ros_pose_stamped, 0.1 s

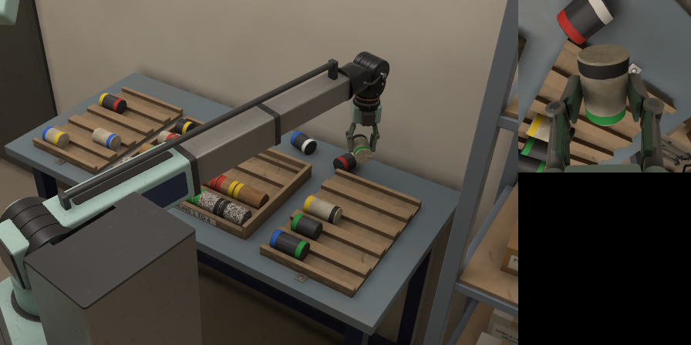R -93 -859 92, 0 -1 -100, -72 -70 1, 47. Base. Camera -827 426 1082, 52 -61 -60, -76 -65 1
pose: {position: {x: -0.0926, y: -0.8591, z: 0.0920}, orientation: {x: 0.921, y: -0.389, z: -0.001, w: 0.004}}
gripper: {position: 0.0465}
base: {forward: 0.0000, left: 0.0000, turn_left: 0.000}

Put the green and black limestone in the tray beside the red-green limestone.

pose: {position: {x: -0.0158, y: -0.8121, z: 0.0930}, orientation: {x: 0.807, y: -0.590, z: 0.001, w: 0.000}}
gripper: {position: 0.0351}
base: {forward: -0.0001, left: 0.0000, turn_left: 0.000}
